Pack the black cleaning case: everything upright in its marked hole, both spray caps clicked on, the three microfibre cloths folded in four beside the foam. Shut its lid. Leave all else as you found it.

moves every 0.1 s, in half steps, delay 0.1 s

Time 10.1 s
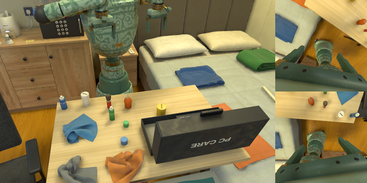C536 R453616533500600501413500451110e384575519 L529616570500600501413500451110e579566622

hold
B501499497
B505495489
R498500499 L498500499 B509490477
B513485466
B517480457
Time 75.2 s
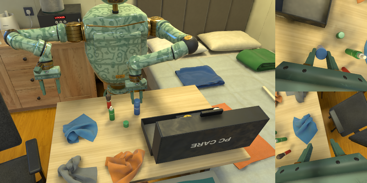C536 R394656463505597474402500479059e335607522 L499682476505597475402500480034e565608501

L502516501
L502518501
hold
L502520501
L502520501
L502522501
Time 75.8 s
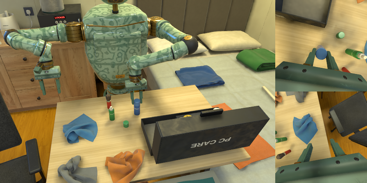C536 R394655463505597474402500479059e335607522 L499682476505596474402500480034e565608501

L502522501
L502524501
hold
L502524501
hold
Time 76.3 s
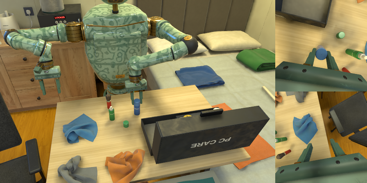C536 R394655463505597474402500479059e335607522 L499683476505596474402500480034e565609501

hold
L502520501
L501516502
L501508502502500501500
L501498502
L504482501500500500500
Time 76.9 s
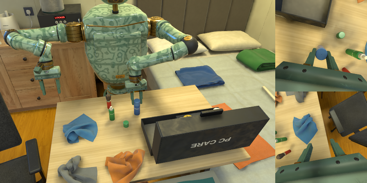C536 R394656462505597475402500479059e335607522 L499683476505596474402500480033e565608501

L508464500
L516446503
L525434501
L534430500500498500500
L544436499500496500500
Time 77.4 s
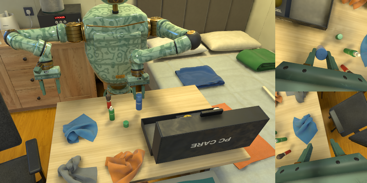C536 R394655462505597474402500479059e335607522 L503672476505596474402500480033e569601504

L558456495501494498500
L572476490501490498500
L581490487500488500500
L586498486500486500500
L588502487500486500500
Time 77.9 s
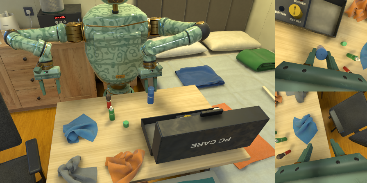C536 R394656462505597475402500479059e335607522 L520662474507596475404500473033e582595515

L588502485499486498500
L590500486499484498500
L588500485500486500500
L588500485500486500500
L590502487501486498500
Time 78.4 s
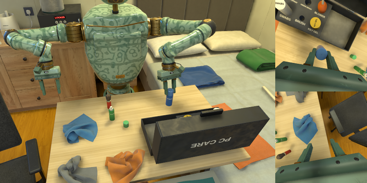C536 R394655462506597474402500479059e335607522 L544662470510596476408500460033e594596529

L586500486501486498500
L584500484498486499500
L576500477498486499500
L568500468500486500500
L555500458500488500500
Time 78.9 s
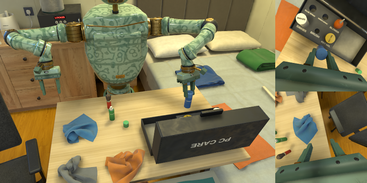C536 R394655462505597474402500479059e335607522 L568663466513596477414500449033e599598538

L542498452501488498500
L537498448499490498500
L535498446498490499500
L535500446498490499500
L534500443498490499500
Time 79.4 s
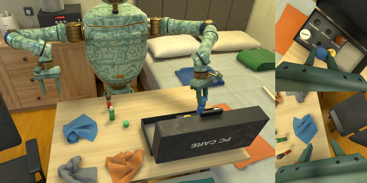C536 R394656462505597474402500479059e335607522 L581663453516597479420500439033e596599532

L530502442498490499500
L528504442500490500500
L531506447500492500500
L532506455498494499500
L540506472498496499500
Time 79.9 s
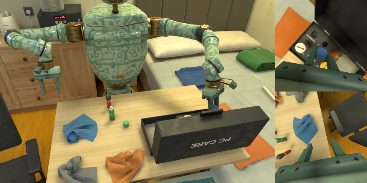C536 R394656462505597474402500479059e335607522 L590665437518597481426500432033e587601519

L546506487
L551506497499498498500
L549508504
L542510506
L534512504
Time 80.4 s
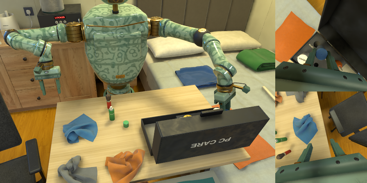C536 R394656462505597475402500479059e335607522 L603667434519596481428500430033e584604516

L520516502
L508516502
L502512501
L500506500
hold
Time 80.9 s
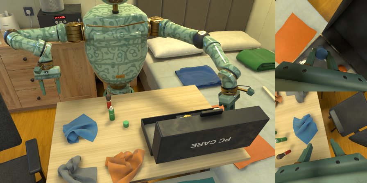C536 R394656462505597475402500479059e335607522 L608671434519596481428501430033e584607515

L499500502
hold
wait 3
L499500502
L499502502
L499506502
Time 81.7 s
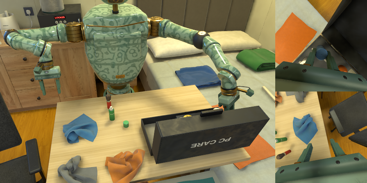C536 R394656462505597475402500479059e335607522 L608672435519596481428501430033e584608515

L500508500
L500510500
L500510500
L499510502
L499510502
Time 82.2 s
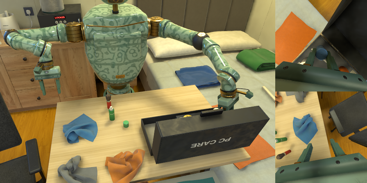C536 R394656462505597475402500479059e335607522 L608675434519596481428501430033e584609515

L499510502
L500508500
L500508500
L500510500
L499510502
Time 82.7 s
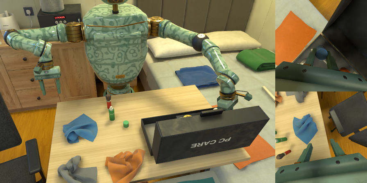C536 R394656462505597475402500479059e335607522 L608678435519596481428501430033e583611515

L499510502
L499510502
L500510500
L500508500
L500508500
